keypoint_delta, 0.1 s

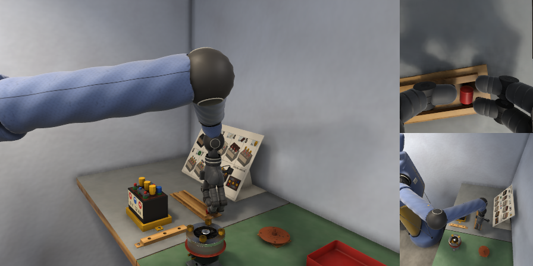R 51 535 1034, -1 100 -1, 36 -1 -93, 20, tips 0 -23 158, 15 20 160, -15 20 160. Base. Camera 558, 0 23 97, 100 -1 0

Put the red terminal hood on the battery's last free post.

R499507499503499494498500507t500502500i500495500m500495500
